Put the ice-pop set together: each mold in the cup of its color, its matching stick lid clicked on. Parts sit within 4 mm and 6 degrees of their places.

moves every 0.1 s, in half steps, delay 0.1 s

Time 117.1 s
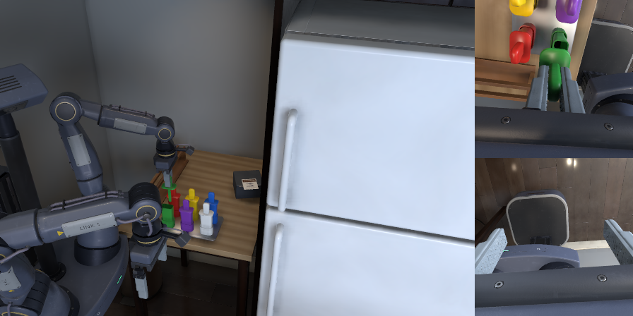C532 R458701423500600500479500402110e383651403 L445730557500600500481500402011e372648546

L490502494
hold
hold
hold
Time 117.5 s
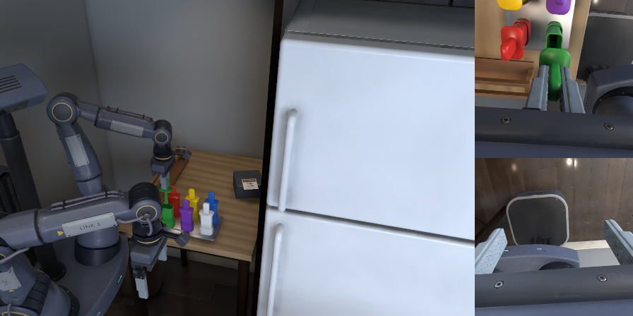C532 R458701424500600500479500402110e383651403 L443731555498600501478500403011e370648545

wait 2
L498500502
hold
L498500500
hold
L498504500
L500524500
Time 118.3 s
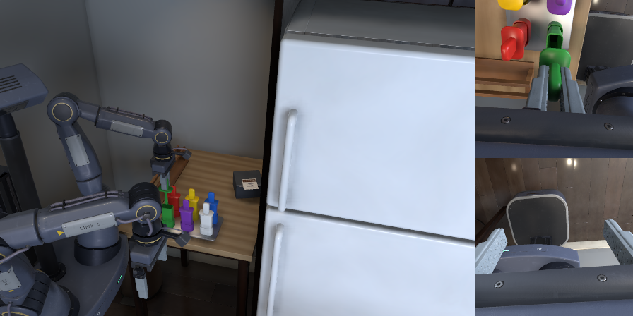C532 R458701424500600500479500402110e383651403 L443731556498600501478500403011e371648545

L500546500500500498500
L500564500
L498568500
L498558500
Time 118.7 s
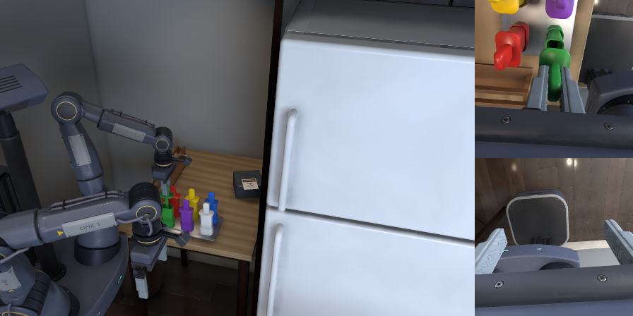C532 R458701424500600500479500402110e383651403 L444740556499600501478500403011e374648547

L498542500
L498528500
L498522500
L498516500
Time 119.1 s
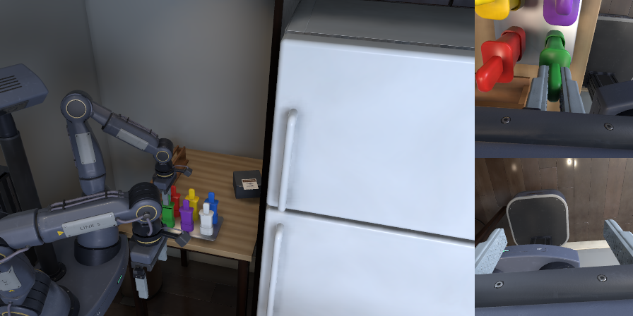C532 R458701424500600500479500402110e383651403 L444750555499600500478500403011e380647550

L498512500
L498516500
L498522500
hold
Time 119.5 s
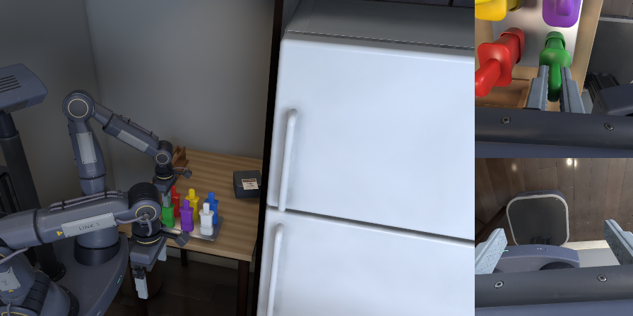C532 R458701423500600500479500402110e383651403 L444752555500600501478501403011e381647550

hold
L498510502500500502521
L498502502
L498500500
L498500500500500500500
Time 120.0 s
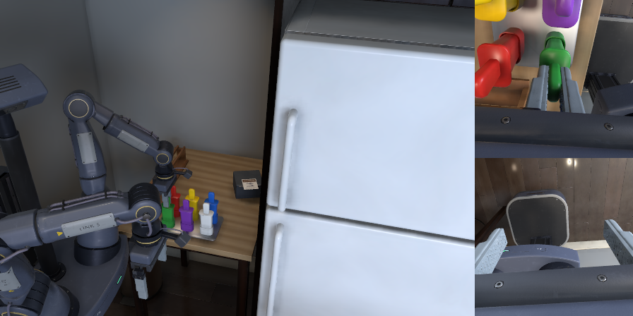C532 R458701423500600500479500402110e383651403 L444752555499600501478500403012e381647550

R498498500 L498498500
hold
hold
hold
L498474500
